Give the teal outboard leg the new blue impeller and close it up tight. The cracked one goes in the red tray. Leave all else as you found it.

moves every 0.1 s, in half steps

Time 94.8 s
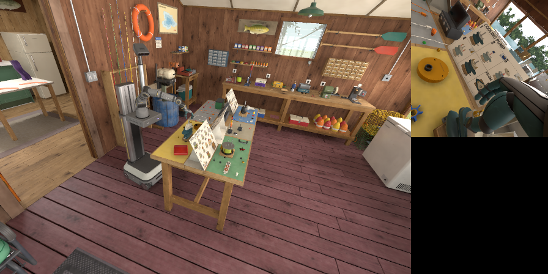C532 R474699659500600500599500510036t513515604i518564606m503564605e369636655

R578516482
R555522484
R532526490
R515526494
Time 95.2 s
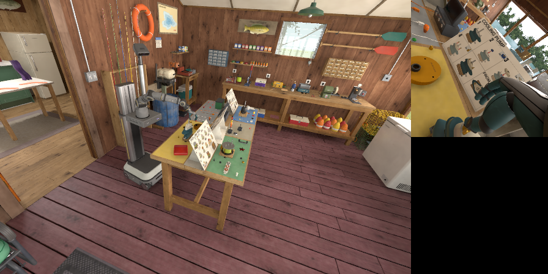C532 R483703657500600500599500510036t513515604i518564606m503564605e379644656

R505524497
R500520500
R499516498
R499510498
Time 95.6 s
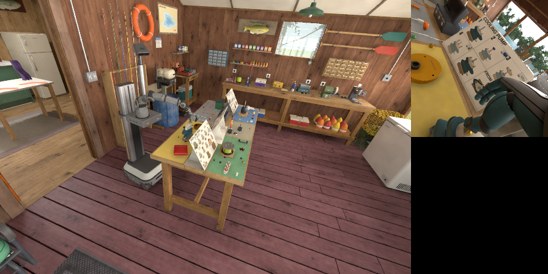C532 R483706657500600500599500510036t513515604i518564606m503564605e380646655

R499506498
hold
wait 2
R496498498
R489498495
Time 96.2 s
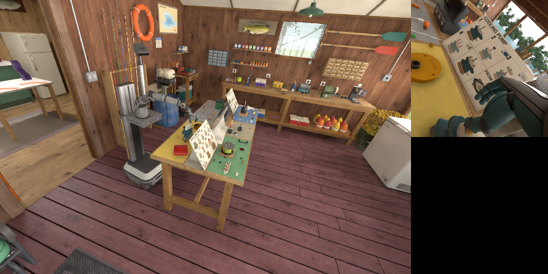C532 R483706657500600500599500510036t513515604i518564606m503564605e380646655

R483498490
R480500485
R483500473
R489500464t499499500
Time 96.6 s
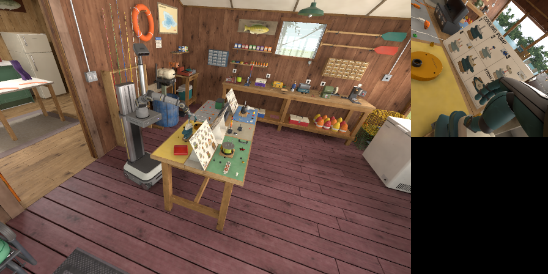C532 R480706655500600500599500510036t514516604i518564606m503564605e378645654

R506498457
R524498461t498498500
R540498477
R548500499
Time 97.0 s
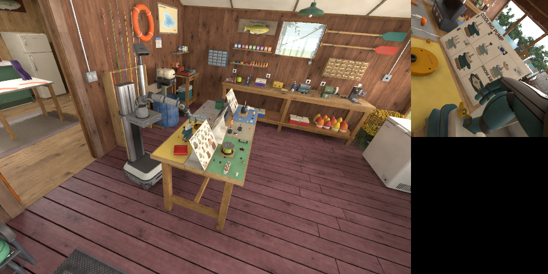C532 R483706649500600500599500510038t513513604i518564606m503564605e380649653

R540500523
R529500541t499502500
R503498549e501486512
R482498547t501503500e481470501
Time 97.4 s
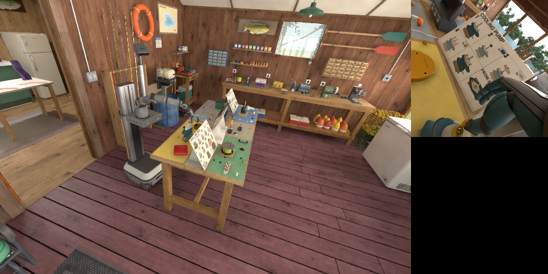C532 R488706653500600500599500510038t510513604i518564606m503564605e385651656

R459498529
R450498508t503502501
R451500483t503500501
R464498462t503498501
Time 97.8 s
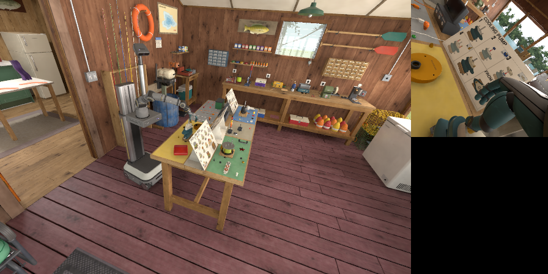C532 R482706657500600500599500510034t513517605i518564606m503564605e379645654

R490498451
R513498449t500497500
R535500463
R546500482t498498499
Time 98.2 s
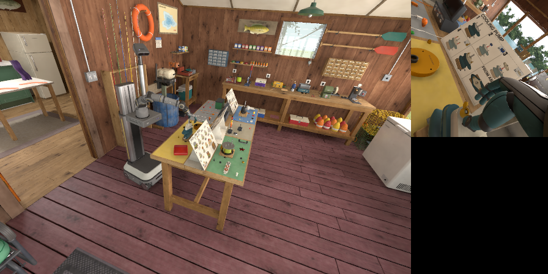C532 R482706650500600500599500510037t515514605i518564606m503564605e379648652

R546500510t497500499
R537498533
R518498546
R495498549t500503500
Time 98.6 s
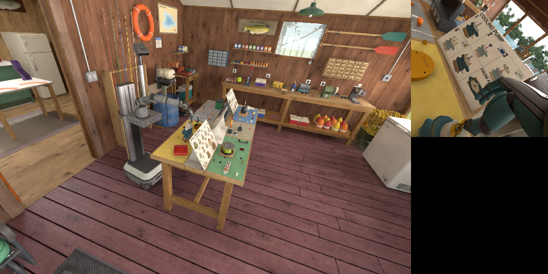C532 R488706652500600500599500510039t511512604i518564606m503564605e385652656

R471498539t501503500
R454498522
R449498497t502501500
R455498473
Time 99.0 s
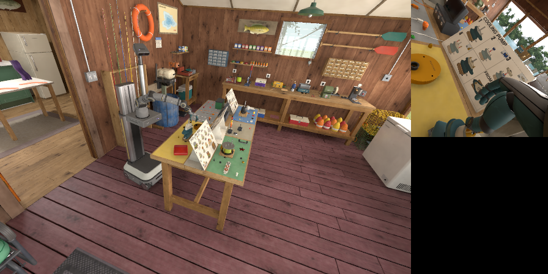C532 R483706657500600500599500510034t512517604i518564606m503564605e380645655

R474500455t502498500
R495500447
R522500455
R540498470t498498500
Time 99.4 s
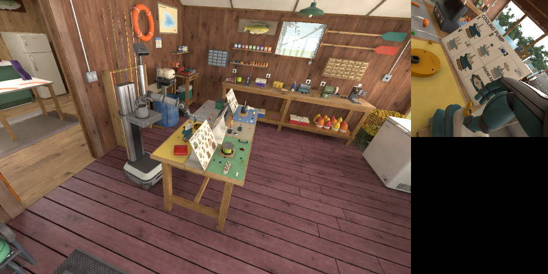C532 R481706650500600500599500510036t515515604i518564606m503564605e378646653

R548498496
R544500518
R529500538t498501500
R509500548t499502501e506492513
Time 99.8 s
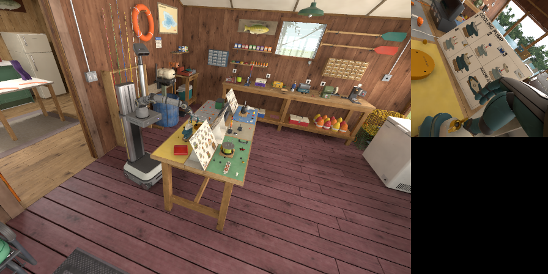C532 R487706651500600500599500510039t512513604i518564606m503564605e384651655

R485498545e482474503
R464496535e467462494
R452498511t503502500e456460486
R449498489t503500500e456466482
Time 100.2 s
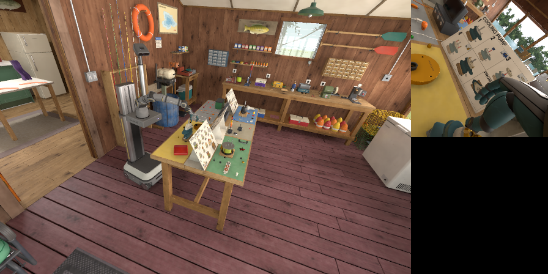C532 R484706657500600500599500510035t511516605i518564606m503564605e381647655

R463498465t503499500e468486478
R481498452t501497500e484506480
R509500450
R530500459
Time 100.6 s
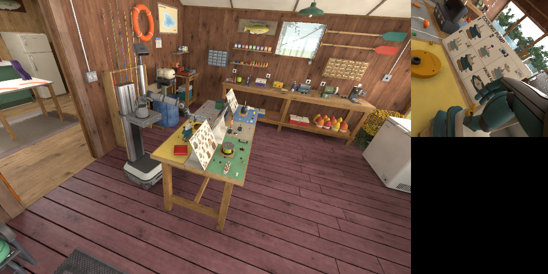C532 R480706652500600500599500510036t515515605i518564606m503564605e377646652

R544500479t498498500
R548500503
R538500527t498501499
R524498544
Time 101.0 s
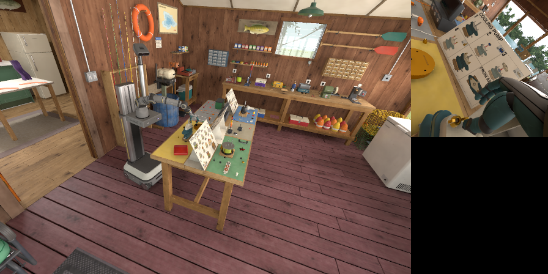C532 R487706650500600500599500510040t513512605i518564606m503564605e384652654

R498498550t499503499
R476498543
R457498525t502502500
R448500502
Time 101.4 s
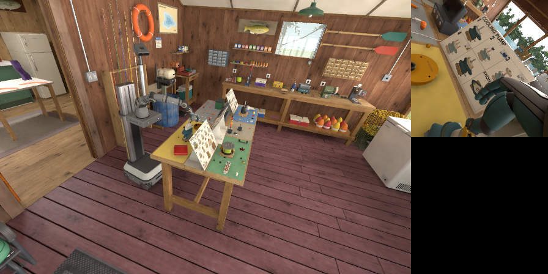C532 R485705657500600500599500510036t510516604i518564606m503564605e382648656

R455500478t503500501
R470498460t502499501
R494498456t501498501
R510498462t500499500
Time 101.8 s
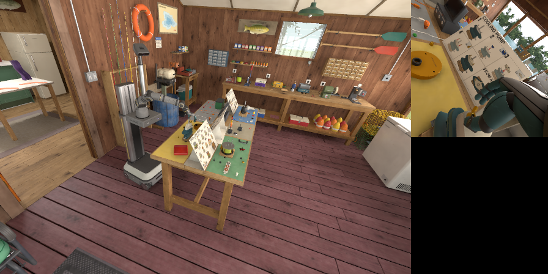C532 R480705653500600500599500510036t513515605i518564606m503564605e377645653

R517500476
R517500486
hold
hold
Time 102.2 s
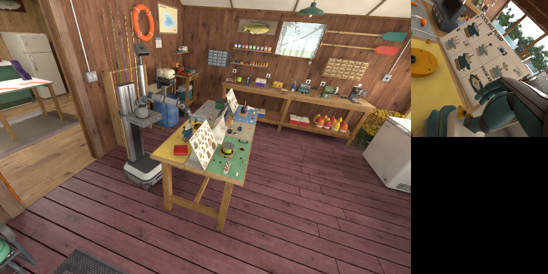C532 R482705650500600500599500510036t513515604i518564606m503564605e379648653

hold
hold
R494500502500494500500t499503500i500497500m500497500
R489502505500486500500m500499500
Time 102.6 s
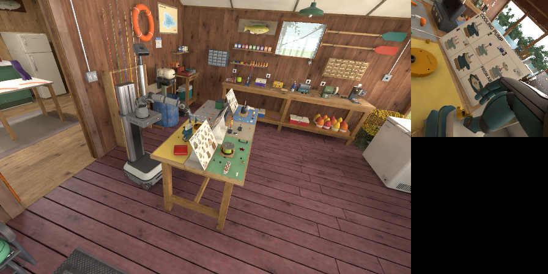C532 R483705650500600500599500511036t513515604i518563606m503563605e379648653

R481504511500474500500t500507499i500495499m500498500
R473506514500466500500t500504500i500495500m500496500
R474504515500464500500t500504500m500495500
R478502513500470500500m500495500
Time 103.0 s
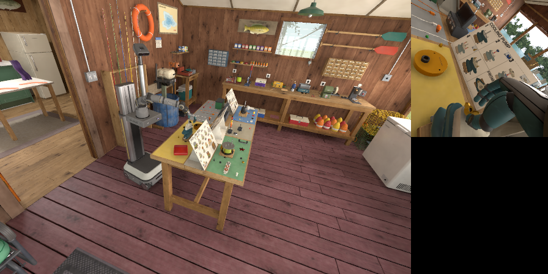C532 R479706652500600500597500526025t513521604i518558605m503559605e377649650

R486500507500480500500t500503500i500498500m500499500
Rt500501500i500499500m500499500
hold
R498500501t500501500i500497500m500497500
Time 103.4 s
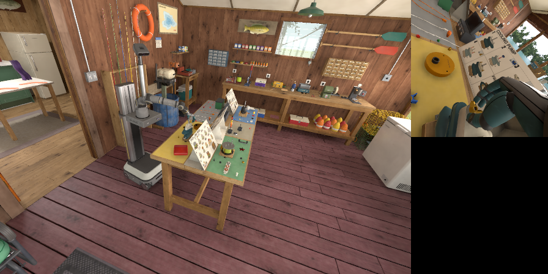C532 R478706653500600499594500534022t513522604i518556606m503557605e376650648

Rt500504500i500494500m500495500
hold
Rt500504500i500494500m500495500
Rt500504500i500494500m500495500
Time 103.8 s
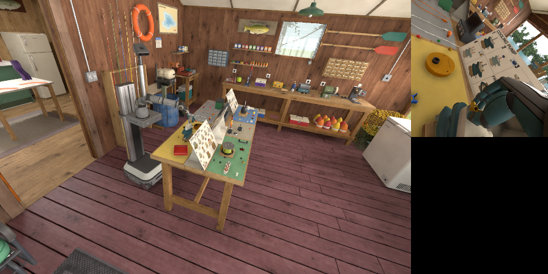C532 R478707653500600500594500534013t513526604i518550606m504552605e376650648

Rt500504500i500494500m500495500
Rt500504500i500494500m500495500
Rt500499500i500499499m500495500
Rm500497500
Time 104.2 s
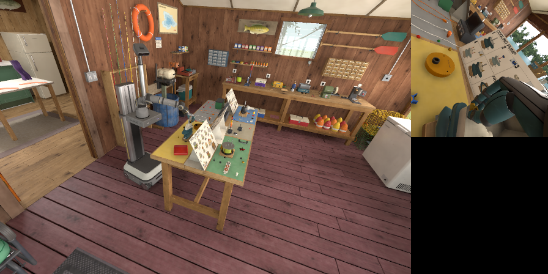C532 R478706653500600500594500534007t513527605i518547607m503547606e376650649

Rt500506498i499494498m500499499
Rt501510498i499492498
Rt500508498
hold
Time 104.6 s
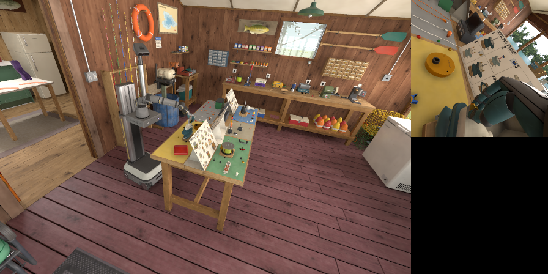C532 R478707653500600500594500534006t513528605i518546606m503547605e376650649

Rm500498499
Rt501507498
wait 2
R499498498
R499496498t501508498
R499490498t501509497i500492497
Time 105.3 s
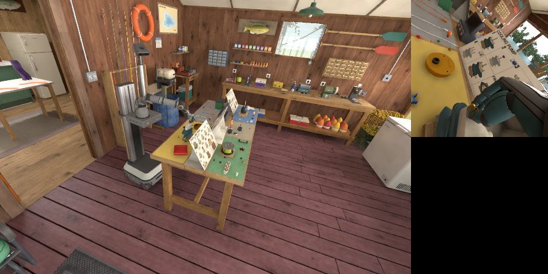C532 R478706653500600500594500534006t512528604i518546606m503547605e376650649

R499484498
R497476499
R493470500t502509498m500497499
R481466504500502500500e479482495
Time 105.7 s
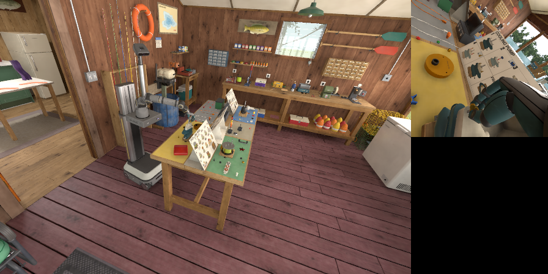C532 R477704653500600500594500534005t512529604i519544606m503547605e376649649

R465468510501504502500
R444474517500508500500
R424486524500512500500
R415512525500514500500
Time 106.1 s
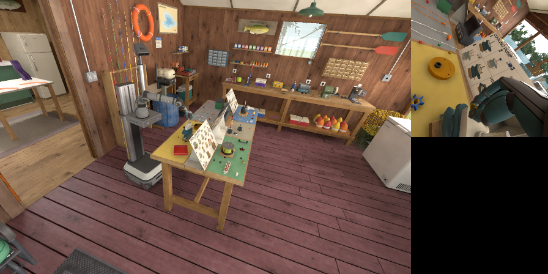C532 R470699655500600499595500531004t512529605i519544606m503547606e368643648

R415540525501516502500
R429572520501516502500
R444598514501518502500
R461616510501518502500i498495498m501496498
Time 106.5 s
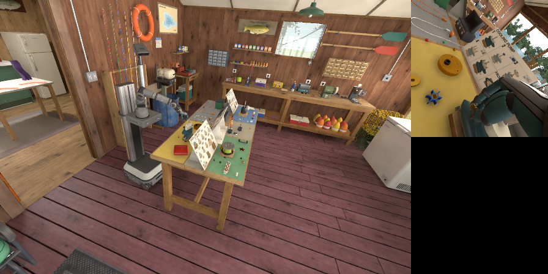C532 R459708658500600499598500522004t512529605i519544606m503547606e360636650

R469628507503518501500
R475630505500516500500
R479628505500514500500
R483620504500510500500
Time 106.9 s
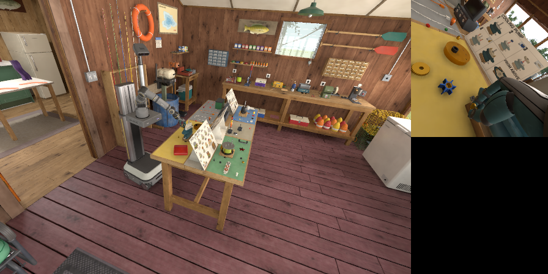C532 R454728660500600500599500513004t513529605i517544606m504547605e365636652

R488612501500508500500
R493596500
R494576499
R497554499
